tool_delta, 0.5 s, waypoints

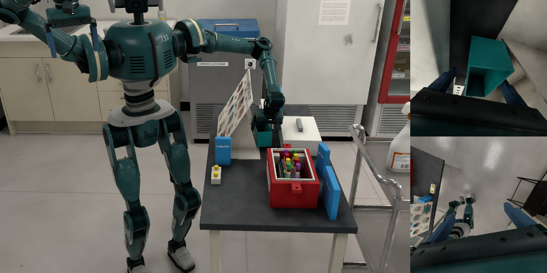R -386 309 1161, 0 100 0, -85 0 -52, 110. L 247 805 1616, -11 86 49, -99 -10 -5, 95. Base. Camera 880, -1 46 89, 100 2 0

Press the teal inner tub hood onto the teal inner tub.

R500500500 L500500500500500500441 B500500500
